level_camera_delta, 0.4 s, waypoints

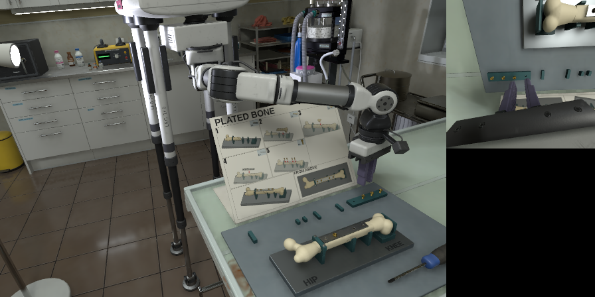R 352 457 675, -1 100 0, -85 -1 -53, 18. Base. Camera 552, -3 45 89, 100 7 0

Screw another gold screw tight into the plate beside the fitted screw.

R512531515501467499500
